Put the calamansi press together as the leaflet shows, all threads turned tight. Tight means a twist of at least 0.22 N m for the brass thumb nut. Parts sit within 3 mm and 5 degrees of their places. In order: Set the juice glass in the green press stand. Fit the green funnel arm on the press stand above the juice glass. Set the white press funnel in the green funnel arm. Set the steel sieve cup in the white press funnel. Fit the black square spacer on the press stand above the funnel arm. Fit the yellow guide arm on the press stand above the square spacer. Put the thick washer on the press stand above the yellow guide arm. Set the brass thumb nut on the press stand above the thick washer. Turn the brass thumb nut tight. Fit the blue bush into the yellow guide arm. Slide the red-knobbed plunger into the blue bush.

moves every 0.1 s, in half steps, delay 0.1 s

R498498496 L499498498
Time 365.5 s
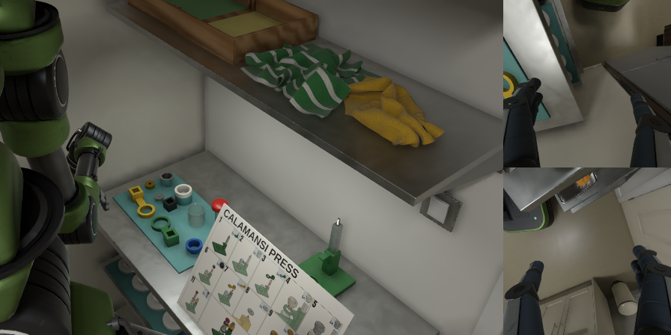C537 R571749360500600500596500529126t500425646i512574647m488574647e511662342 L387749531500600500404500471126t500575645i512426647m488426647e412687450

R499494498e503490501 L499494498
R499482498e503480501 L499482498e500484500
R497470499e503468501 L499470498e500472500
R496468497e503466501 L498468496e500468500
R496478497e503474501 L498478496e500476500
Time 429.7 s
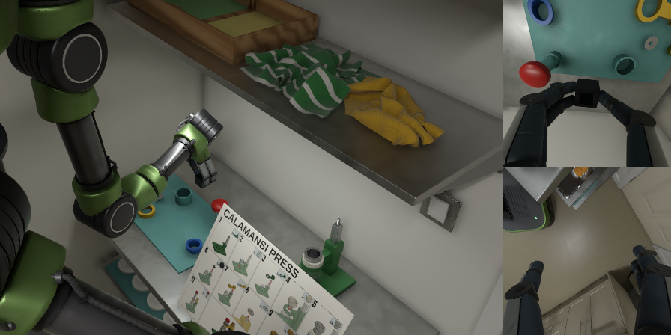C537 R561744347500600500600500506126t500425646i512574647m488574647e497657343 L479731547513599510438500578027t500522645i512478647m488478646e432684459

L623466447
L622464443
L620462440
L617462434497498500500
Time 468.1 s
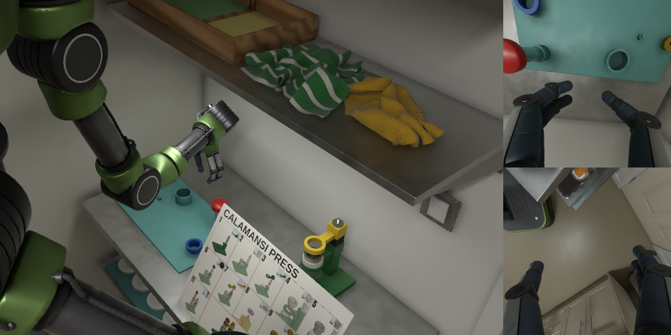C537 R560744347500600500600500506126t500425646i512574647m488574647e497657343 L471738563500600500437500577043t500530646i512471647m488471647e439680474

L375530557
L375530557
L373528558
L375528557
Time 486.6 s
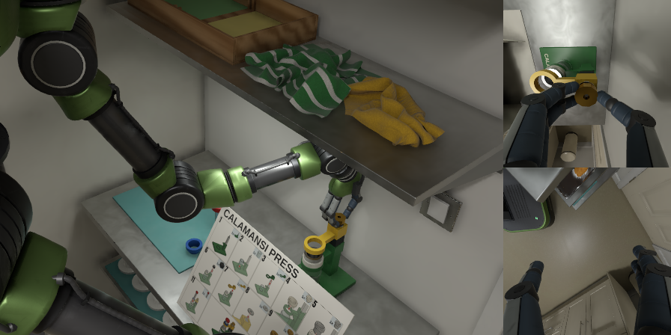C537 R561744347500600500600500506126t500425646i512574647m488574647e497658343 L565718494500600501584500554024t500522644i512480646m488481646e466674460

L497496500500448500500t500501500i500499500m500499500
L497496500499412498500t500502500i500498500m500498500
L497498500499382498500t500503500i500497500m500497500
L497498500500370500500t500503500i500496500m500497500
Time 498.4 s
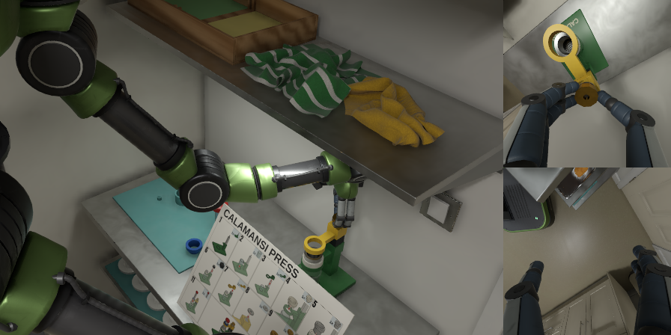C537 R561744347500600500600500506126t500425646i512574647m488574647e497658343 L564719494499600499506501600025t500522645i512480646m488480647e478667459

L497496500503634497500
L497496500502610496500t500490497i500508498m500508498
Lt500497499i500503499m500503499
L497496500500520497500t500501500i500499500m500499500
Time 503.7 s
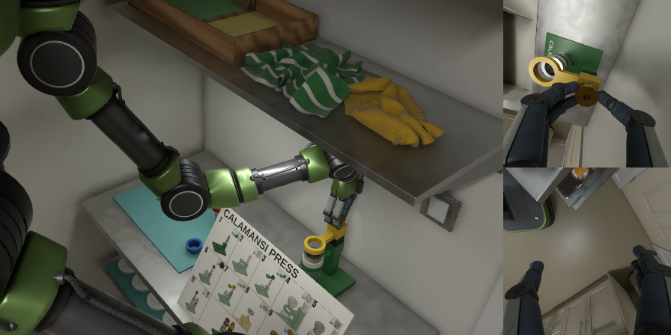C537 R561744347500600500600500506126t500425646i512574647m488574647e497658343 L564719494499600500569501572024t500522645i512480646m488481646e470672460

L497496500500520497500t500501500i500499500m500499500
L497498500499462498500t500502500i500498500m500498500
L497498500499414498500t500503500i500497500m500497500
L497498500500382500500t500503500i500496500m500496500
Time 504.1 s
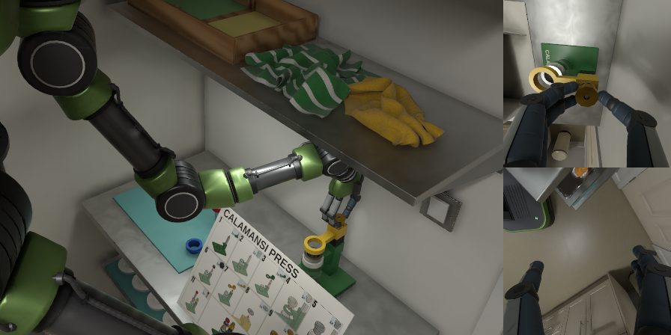C537 R560744347500600500600500506126t500425646i512574647m488574647e497658343 L564719494500600500575500566029t500524645i512478646m488479646e467673460

L497498500502370499500t500503500
L498496501502366499500
L498496501502364499500t500501500i500498500m500498500
L498496501502364499500
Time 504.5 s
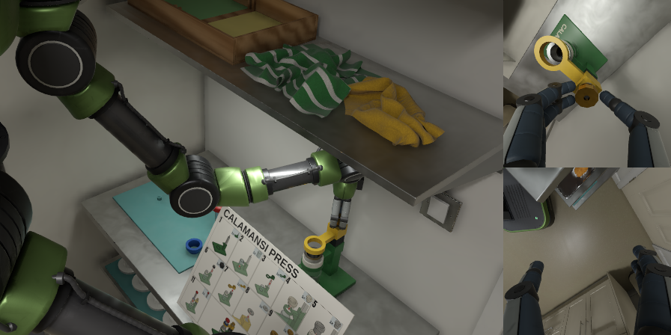C537 R561744347500600500600500506126t500425646i512574647m488574647e497658343 L564719494500600499503501600035t500528645i512475646m488475646e478667459

L497496500501368502500t500497500i500504500m500503500
L497496500501382502500t500496500
L496496501501408502500t500496500m500504500
L494496500500466500500t500496500i500504500m500504500
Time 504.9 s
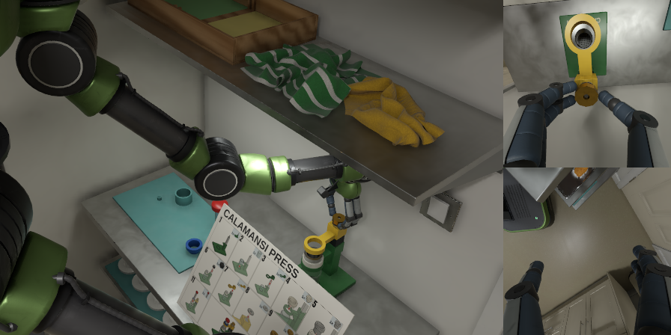C537 R561744347500600500600500506126t500425646i512574647m488574647e497658343 L564719494500600500444500583030t500525645i512478646m488477646e487659461

L496498498500526500500t500496500i500501500m500504500
L497498500500586500500t500499500m500500501
L499498498500622500500t500496499i500504499m500503499
L497498500500642500500t500490497i500508498m500507498
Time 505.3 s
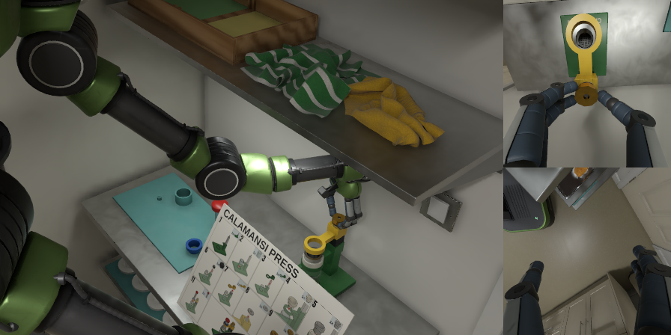C537 R561744347500600500600500506126t500425646i512574647m488574647e497658343 L564719494500600500457500590028t500523646i512478647m488478647e488658461

L499498498502650499500t500487496i500510497m500509497
L497498500502652499500
L499498498502650499500t500487495i500510497m500510497
L499496498502634499500
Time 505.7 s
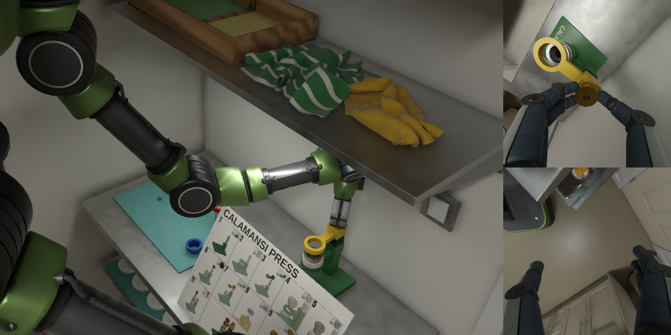C537 R561744347500600500600500506126t500425646i512574647m488574647e497658343 L564719494499600499537501593026t500522645i512480646m488479646e475669459

L499496498503610497500
L499496498502572496500
hold
hold
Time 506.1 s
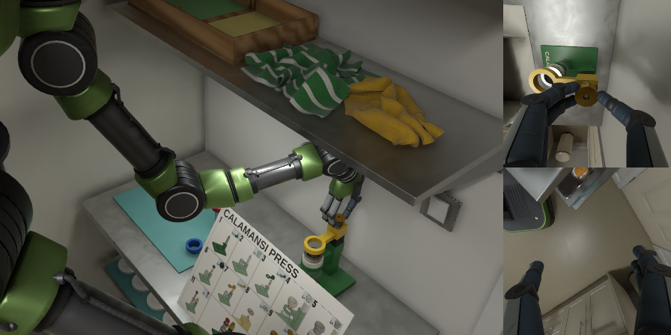C537 R561744347500600500600500506126t500425646i512574647m488574647e497658343 L565719494500600501582500557025t500522645i512480646m488479646e467673460

hold
hold
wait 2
L497496500500494500500t500491497i500507498m500507498
L497496500500484500500t500497499i500502499m500503499
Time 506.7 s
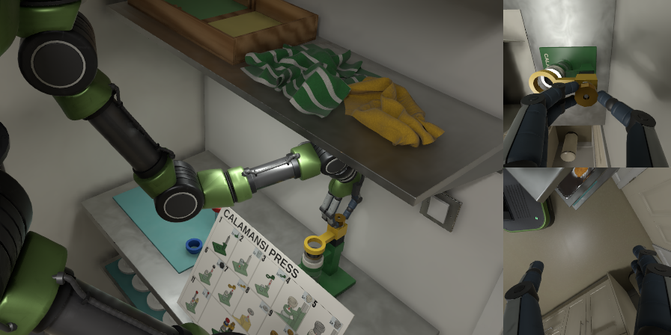C537 R561744347500600500600500506126t500425646i512574647m488574647e497658343 L565719494500600500584500555025t500522645i512480646m488479646e467674460

L497496500500448500500t500501500i500499500m500499500
L497498500500412500500t500502500i500498500m500498500
L497498500500382500500t500503500i500497500m500497500
L497498500502370499500t500503500i500496500m500497500
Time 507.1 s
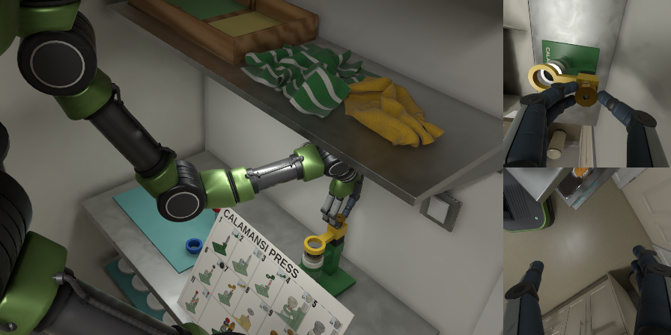C537 R560744347500600500600500506126t500425646i512574647m488574647e497658343 L564719494500600500570500572028t500524645i512479646m488477647e469673460

L497498500502366499500t500503500i500497500
L497498500502364499500t500501500i500497500m500498500
L497496500502364499500t500501500
L497496500503368500500t500497500i500504500m500504500
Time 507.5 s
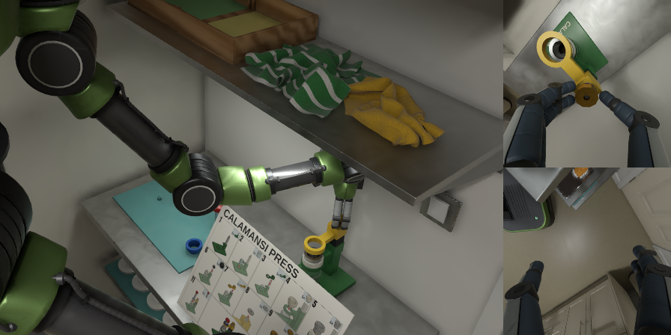C537 R561744347500600500600500506126t500425646i512574647m488574647e497658343 L564719494500600499494501600035t500527645i512475646m488474647e481664460

L497496500501382502500t500496500m500505500
L496496501501408502500m500505500
L496496501500464500500t500496500i500504500m500505500
L496496501500526500500t500501500i500499500m500505500
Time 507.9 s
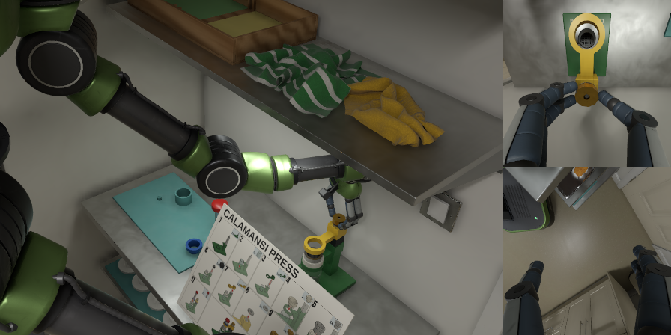C537 R561744347500600500600500506126t500425646i512574647m488574647e497658343 L564719494500600500436500577028t500524645i512478647m488479647e490655462

L497498500500586500500t500500501i500501500m500501500
L497498500500622500500t500495499i500505499m500504499
L496498498500642500500t500490497i500509497m500507497
L496498498501652502500t500487496i500510497m500509497
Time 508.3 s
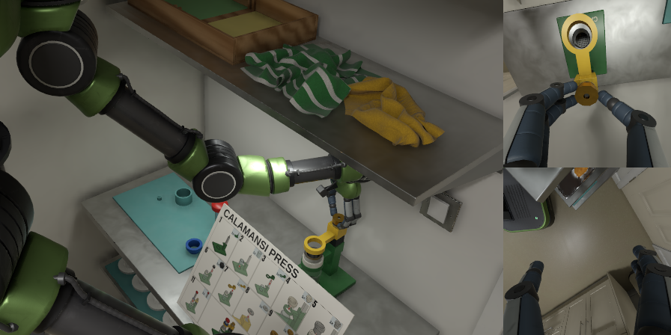C537 R561744347500600500600500506126t500425646i512574647m488574647e497658343 L565719494500600500465501594027t500524646i512478647m488480647e485661461

L497498500503654500500t500488496m500509497
L497496500502652499500t500487496i500509498m500510497
L497496500503634497500
L497496500502610496500t500491497i500507498m500507498
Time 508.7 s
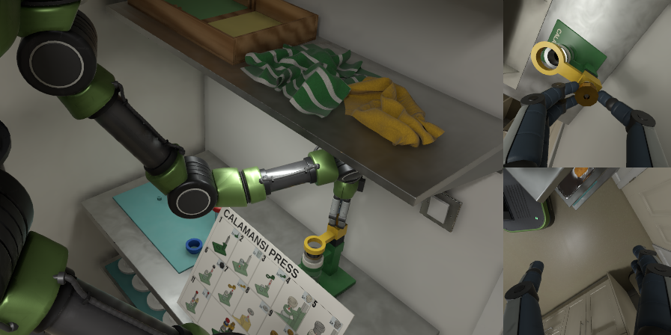C537 R561744347500600500600500506126t500425646i512574647m488574647e497658343 L565719494499600499546501589024t500522645i512480646m488481646e472671459

L497496500502568496500t500497499i500502499m500502499
L497496503500522497500t500501500i500499500m500499500
L497496503500464497500t500502500i500498500m500498500
L496498501500416500500t500503500i500497500m500497500
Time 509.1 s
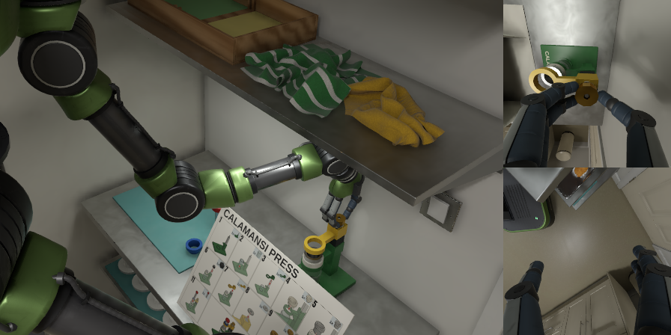C537 R561744347500600500600500506126t500425646i512574647m488574647e497658343 L565719494500600500581500558026t500523645i512479646m488480647e467673460

L497498500500384500500t500504500i500496500m500496500
L497498500502370499500
L500496500502366499500
L498496501502364499500i500498500m500497500
